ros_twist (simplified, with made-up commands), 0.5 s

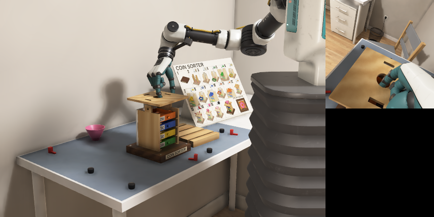R 386 -420 210, -22 17 -96, 64 77 -1, 36, tips 16 12 124, 15 82 126, 7 45 63, -10 43 56, -22 42 51. Base. Camera 380 1018 516, 1 -97 -24, -100 -1 -1

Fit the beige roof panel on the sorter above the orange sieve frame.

twist: {linear: {x: -0.003, y: -0.002, z: -0.024}, angular: {x: 0.03, y: -0.02, z: 0.02}}
gripper: {position: 0.021}
thumb: {thumb_x: 0.000, thumb_y: 0.000, thumb_z: 0.000}
index: {index_x: 0.000, index_y: 0.000, index_z: 0.000}
middle: {middle_x: 0.000, middle_y: 0.000, middle_z: 0.000}
ring: {ring_x: 0.000, ring_y: 0.000, ring_z: 0.000}
little: {little_x: 0.000, little_y: 0.000, little_z: 0.000}
cmd_vel: {linear: {x: 0.000, y: 0.000}, angular: {z: 0.000}}
